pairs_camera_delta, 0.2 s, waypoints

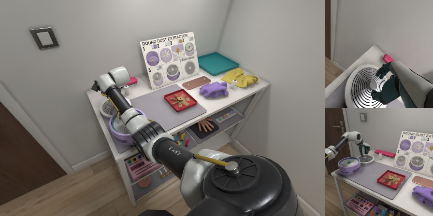R -260 -44 828, -4 72 69, -60 -57 56, 41, tips 15 19 124, 24 74 125, 6 75 126, -10 40 66, -21 39 60. Base. Head -47 42. Camera 1425, 4 -72 -69

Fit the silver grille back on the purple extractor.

position x=+0 y=+18 z=+21 rotation rx=-0.2 ry=+0.5 rz=+0.4 grip=-1 thumb thumb_x=-1 thumb_y=-1 thumb_z=+0 index index_x=+0 index_y=+1 index_z=+0 middle middle_x=+0 middle_y=+0 middle_z=+0 ring ring_x=+0 ring_y=+0 ring_z=+0 little little_x=+0 little_y=+0 little_z=+0 | base forward=+0 left=+0 turn_left=+0.0 | head pan=+0.2 tilt=+0.0
